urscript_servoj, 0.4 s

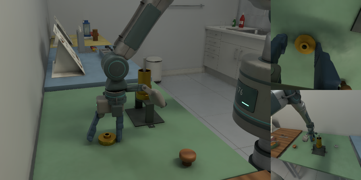R joints -11 65 80 0 35 -85, 653 122 13, 0 0 -100, -99 -11 0, 79. Torso joints 243. Base. Camera 639 797 443, -7 -93 -36, -100 7 0
servoj([-0.1944, 1.1291, 1.3996, -0.0050, 0.6097, -1.4872])
rq_move(32)
set_torso([0.243])
set_base([0.000, 0.000, 0.0000])

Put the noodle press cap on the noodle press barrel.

servoj([-0.1936, 1.1310, 1.3915, -0.0058, 0.6156, -1.4874])
rq_move(75)
set_base([0.000, 0.000, -0.0001])
